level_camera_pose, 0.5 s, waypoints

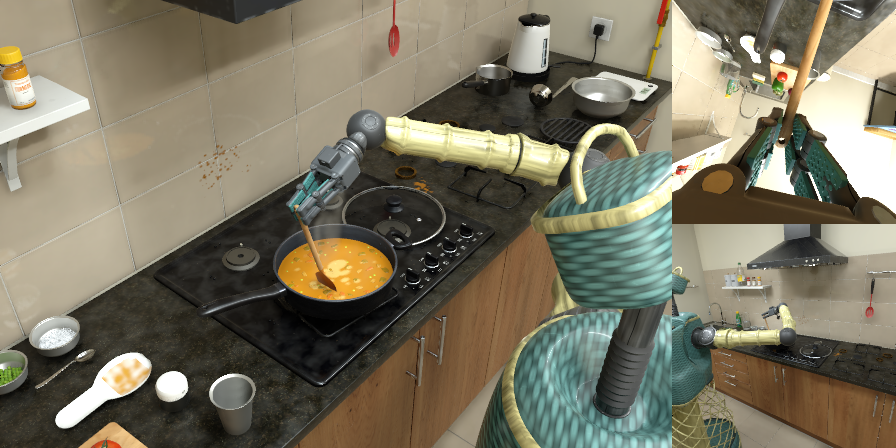R -78 773 1130, -59 39 -71, 77 1 -64, 15. Base. Camera 1098, -1 58 81, 100 1 0
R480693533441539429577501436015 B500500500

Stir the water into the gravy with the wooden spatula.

R478693542441539429577501436000
